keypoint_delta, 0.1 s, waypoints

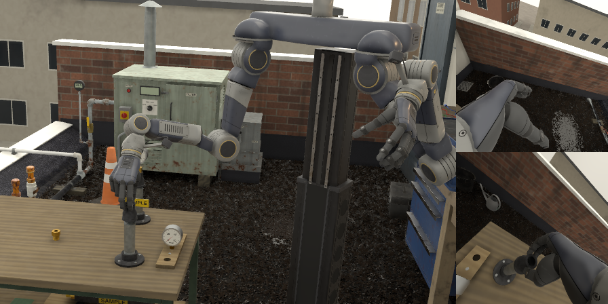R -255 618 1509, 0 100 0, -14 0 -99, 24, tips 14 28 124, 23 67 125, 6 66 125, -10 41 57, -22 41 52. L 332 314 1176, -75 66 -8, -27 -20 94, 96, tips 15 12 123, 21 -106 124, 4 -106 125, -13 -107 122, -28 -104 102. Base. Camera 803, 2 28 96, 100 -5 0

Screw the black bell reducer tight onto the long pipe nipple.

R501500500517501473480501526t503514496i499493498m500492497r499501498l500500500 L500500500499500500499500500 B500500500
